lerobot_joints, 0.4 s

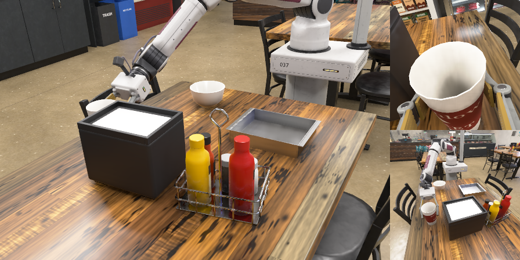R joints 29 71 61 -65 -30 48, 847 -321 77, 91 1 -42, 1 -100 0, 72. Camera 1496 419 519, -74 -49 -45, -53 84 -5
{"j1.pos": 29.3, "j2.pos": 70.8, "j3.pos": 60.9, "j4.pos": -65.4, "j5.pos": -29.7, "j6.pos": 48.4, "grip.pos": 50}

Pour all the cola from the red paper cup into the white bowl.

{"j1.pos": 29.3, "j2.pos": 70.9, "j3.pos": 60.8, "j4.pos": -65.3, "j5.pos": -29.7, "j6.pos": 48.3, "grip.pos": 45}
